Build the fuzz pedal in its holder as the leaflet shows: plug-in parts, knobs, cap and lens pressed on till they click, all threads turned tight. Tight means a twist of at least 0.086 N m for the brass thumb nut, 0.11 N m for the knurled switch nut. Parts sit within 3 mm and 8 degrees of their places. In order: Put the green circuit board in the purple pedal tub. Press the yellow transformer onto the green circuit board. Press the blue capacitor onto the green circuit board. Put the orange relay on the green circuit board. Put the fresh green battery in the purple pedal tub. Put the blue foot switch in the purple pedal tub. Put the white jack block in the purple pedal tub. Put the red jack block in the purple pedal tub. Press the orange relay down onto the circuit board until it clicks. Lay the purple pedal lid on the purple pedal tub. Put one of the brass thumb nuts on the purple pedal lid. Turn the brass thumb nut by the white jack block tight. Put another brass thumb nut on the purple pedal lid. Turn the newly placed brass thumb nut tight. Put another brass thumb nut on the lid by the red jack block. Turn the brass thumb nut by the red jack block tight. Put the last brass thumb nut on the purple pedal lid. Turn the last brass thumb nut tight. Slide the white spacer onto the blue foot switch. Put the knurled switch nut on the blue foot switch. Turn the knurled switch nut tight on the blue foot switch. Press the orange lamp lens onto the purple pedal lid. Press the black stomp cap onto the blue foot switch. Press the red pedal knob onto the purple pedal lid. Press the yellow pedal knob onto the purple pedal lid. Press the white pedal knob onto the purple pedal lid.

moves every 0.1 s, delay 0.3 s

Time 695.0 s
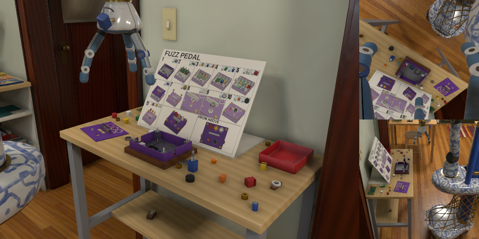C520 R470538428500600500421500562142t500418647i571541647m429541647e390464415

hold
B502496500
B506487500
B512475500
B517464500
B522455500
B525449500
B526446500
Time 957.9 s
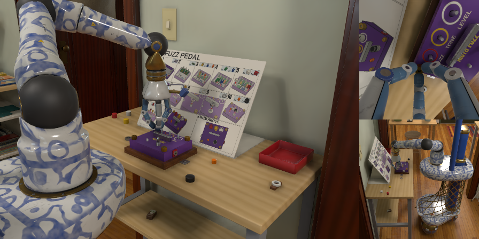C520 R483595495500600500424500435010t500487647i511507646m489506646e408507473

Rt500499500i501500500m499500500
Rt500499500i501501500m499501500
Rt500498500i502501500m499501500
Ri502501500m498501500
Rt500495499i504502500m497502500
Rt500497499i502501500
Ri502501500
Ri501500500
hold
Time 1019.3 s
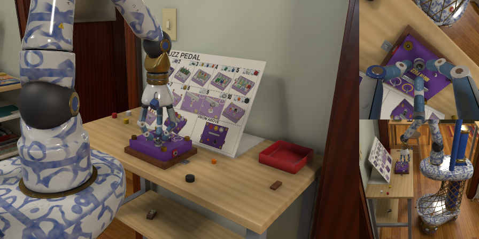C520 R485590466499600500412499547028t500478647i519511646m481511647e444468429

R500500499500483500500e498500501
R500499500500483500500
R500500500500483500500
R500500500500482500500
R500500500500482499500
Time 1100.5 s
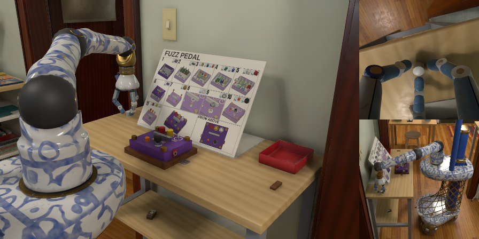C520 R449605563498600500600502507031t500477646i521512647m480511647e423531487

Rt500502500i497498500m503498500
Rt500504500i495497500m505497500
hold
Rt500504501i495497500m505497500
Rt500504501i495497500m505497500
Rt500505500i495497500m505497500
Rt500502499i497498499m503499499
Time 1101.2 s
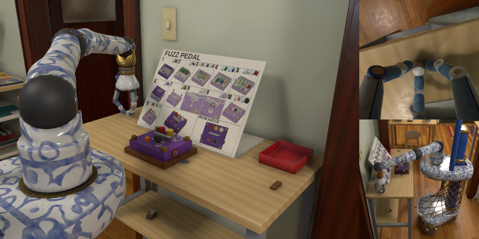C520 R449605563498600500600502507023t500480646i517510647m484509647e422531487

Rt500505497i493496496m507496496
Rt500508495i489494493m511494493
Rt500509496i488493493m512493493
Rt500509496m511494494
hold
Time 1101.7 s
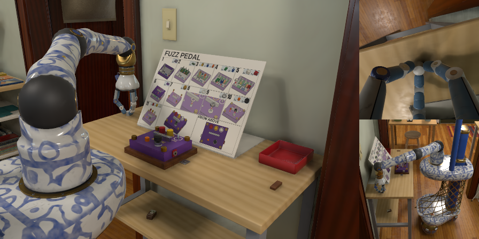C520 R449605563498600500600502507016t500483647i514508647m487507647e422531487

hold
R498492498
R497483495
R498475483
R502472468500501499500
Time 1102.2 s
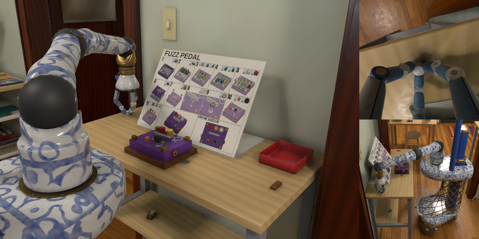C520 R449604562498600500600502507015t500483646i513508647m488507647e422530486

R510474455e471462478
R519479447499501500500e477464476
R525484445499502500500
R527487444
R529491444498502499500
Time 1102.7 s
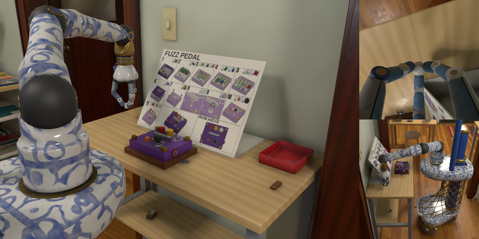C520 R452591545499600501600501506015t500483646i513508647m488507647e410512477

R531493444e501477483
R532494445e504480486
R533496446498502499500e508481487
R534498447e513483489
R535499447499502500500e516485492
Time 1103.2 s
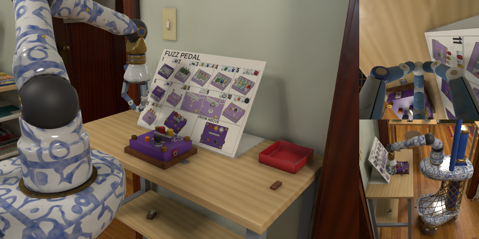C520 R467587518499600501600501503015t500483646i513508647m488507647e409498467

R537500448e520487495
R538502450499501499500e524490497
R536504457498501499500e525494500
R533505467499502499500e524498504
R526506480
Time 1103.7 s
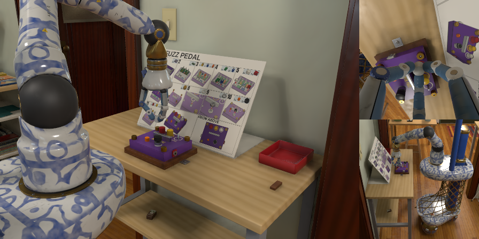C520 R486586490500600501600500500015t500483646i513508647m488507647e417488461

R518507491
R510504498
hold
hold
hold
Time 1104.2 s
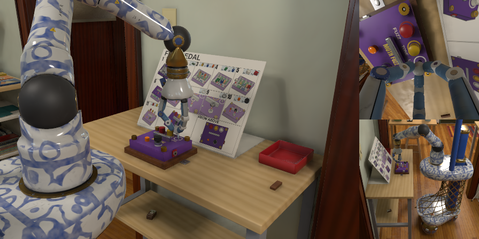C520 R500589478500600500600500498015t500483646i513508647m488507647e429488463

hold
R500503499
R500506499499500500500
R500507500
R500507500
R501506499
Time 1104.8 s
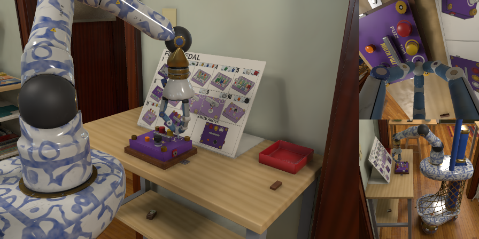C520 R500590477501600500600499498015t500483646i513508647m488507647e429488464

R501504500
R500502500
hold
hold
Rt500511495i487492492m513492492
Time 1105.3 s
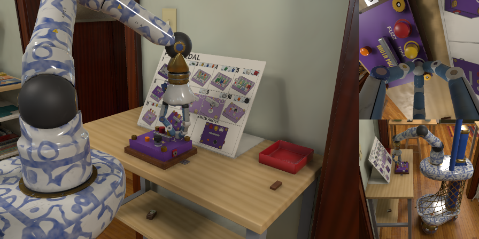C520 R500593477501600499600499498015t500483646i513508647m488507647e430489465

R500501500t500517491i480488486m520488486
R500502500t500519490i477486484m523487484
R500504500
R500505500
R500507500
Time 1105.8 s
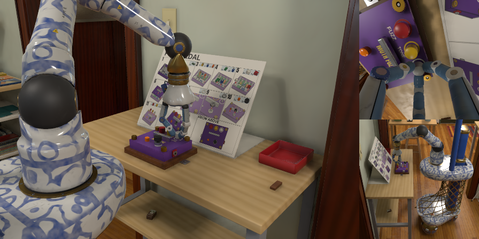C520 R500594477501600499600499498014t500484646i513507646m488506646e430489465

R500508500
R500509500
hold
hold
R500503500
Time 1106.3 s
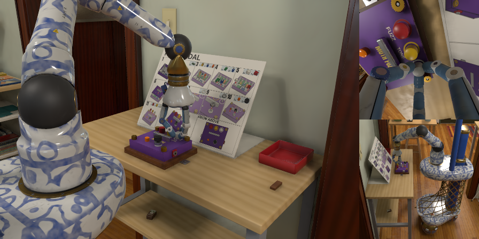C520 R500595477501600499600499498013t500484646i513507646m489506645e431490466

R500500500
R500497500
R500494500
hold
hold
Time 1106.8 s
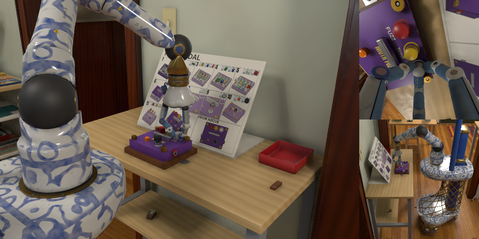C520 R500595477501600499600499498013t500484646i513507646m489506645e431490466

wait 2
Rt500510495i488493493m512493493
Rt500501500i499500500m501500500
Rt500499500i501500500m499500500
Rt500499500i501501500m499501500
Rt500499499i501501499m499501499
Rt500498499i502501499m498501499
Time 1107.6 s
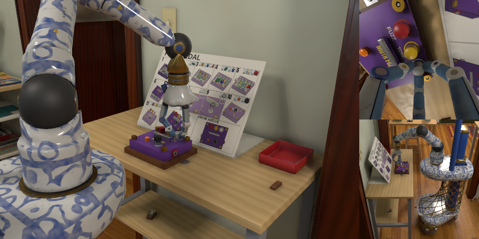C520 R500594477501600499600499498017t500482647i514508647m487507646e430489465

Rt500497499i503501499m497501499
Rt500498500i503502500m496502500
Rm497502501
Rm498502501
Rm498501501
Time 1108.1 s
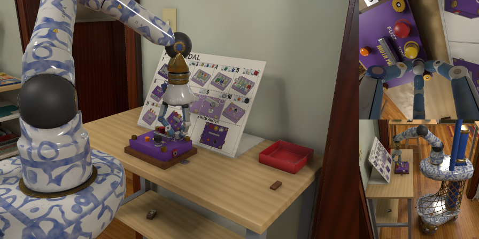C520 R500593477501600499600499498024t500478646i517509646m484509645e430489465

hold
Rm499501500
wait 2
R500492500t500497500i503502500m497502500
R499482500e494495494
R496471500e489491489
R491463501e484487483
R481457503500500501500e477485476
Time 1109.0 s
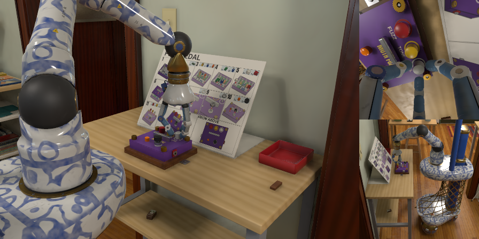C520 R500591478501600499600499498030t500477646i520511646m480512646e429488464

R472456504e471485473
R468465505e471489475
R469477505500500501500e474494480
R476492504
R484503502
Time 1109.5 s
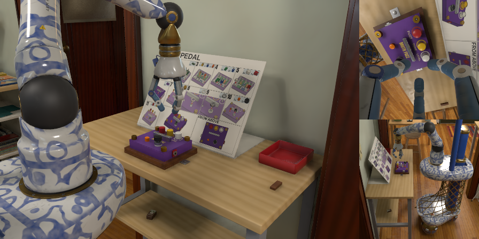C520 R490570479501600500600499499034t500475646i521512646m478513646e416480451

R493505501
R498501500
hold
hold
R500500500
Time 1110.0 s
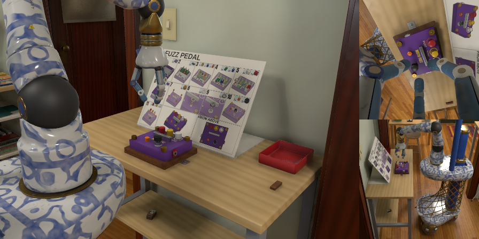C520 R481567480500600500600500499034t500475646i521512646m478513646e410480448

hold
hold
hold
hold
hold
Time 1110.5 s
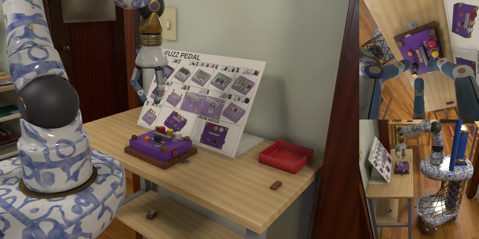C520 R481567480500600500600500499034t500475646i521512646m478513646e411480448

hold
hold
hold
hold
hold
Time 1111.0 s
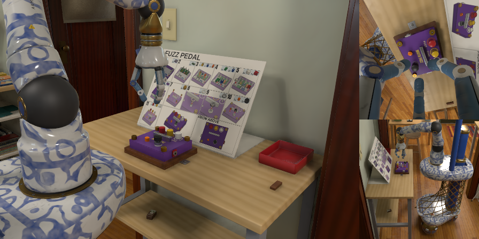C520 R481567480500600500600500499034t500475646i521512646m478513646e411480448

done
